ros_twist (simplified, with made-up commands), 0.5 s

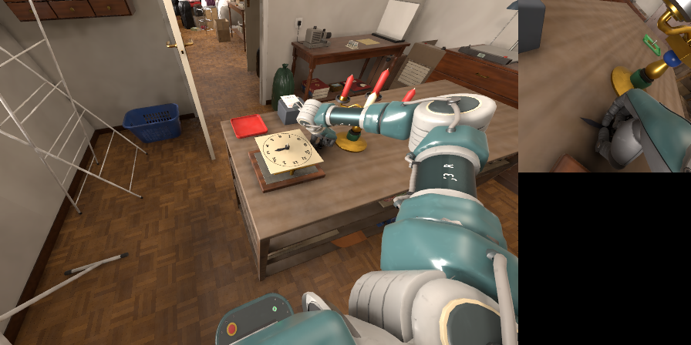R 571 -464 846, 1 0 -100, 9 -100 0, 0, tips 17 35 106, 19 53 107, 7 44 70, -10 41 63, -21 40 57. Base. Head -20 50. Camera 126 -31 1353, 60 -22 -77, -34 -94 0

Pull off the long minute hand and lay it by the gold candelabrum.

twist: {linear: {x: 0.000, y: 0.000, z: 0.000}, angular: {x: 0.00, y: 0.00, z: 0.00}}
gripper: {position: 0.020}
thumb: {thumb_x: 0.000, thumb_y: -0.017, thumb_z: 0.001}
index: {index_x: -0.004, index_y: 0.044, index_z: -0.003}
middle: {middle_x: 0.000, middle_y: 0.000, middle_z: 0.005}
ring: {ring_x: 0.000, ring_y: 0.000, ring_z: 0.004}
little: {little_x: 0.001, little_y: 0.000, little_z: 0.004}
cmd_vel: {linear: {x: 0.000, y: 0.000}, angular: {z: 0.000}}
head: {pan: 0.00, tilt: 0.00}
